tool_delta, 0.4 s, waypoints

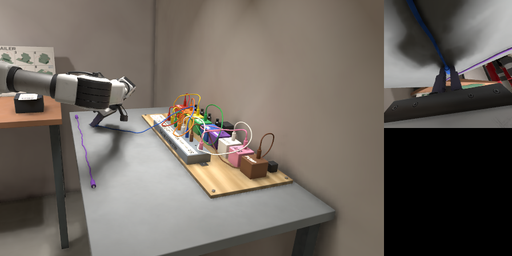R -384 427 1205, -62 77 18, -28 0 -96, 12. Base. Camera 443, 2 33 94, 100 -6 0

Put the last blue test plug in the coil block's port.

R431543364496532492489
